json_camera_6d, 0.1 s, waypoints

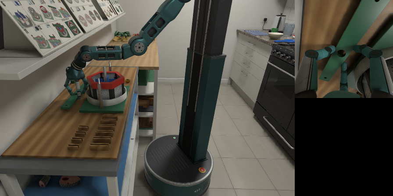R -389 -26 1079, -6 88 46, 99 9 -5, 56, tips 0 -35 154, 32 18 153, -33 19 153. Base. Camera 527, 0 -88 -47
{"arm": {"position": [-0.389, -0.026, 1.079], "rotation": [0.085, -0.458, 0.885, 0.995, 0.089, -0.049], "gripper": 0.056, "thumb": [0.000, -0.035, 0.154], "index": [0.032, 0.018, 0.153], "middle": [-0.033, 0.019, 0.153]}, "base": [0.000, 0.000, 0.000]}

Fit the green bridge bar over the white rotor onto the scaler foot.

{"arm": {"position": [-0.386, -0.050, 1.084], "rotation": [0.180, -0.429, 0.885, 0.971, 0.222, -0.090], "gripper": 0.041, "thumb": [0.000, -0.019, 0.149], "index": [0.023, 0.013, 0.151], "middle": [-0.024, 0.014, 0.151]}, "base": [0.000, 0.000, 0.000]}
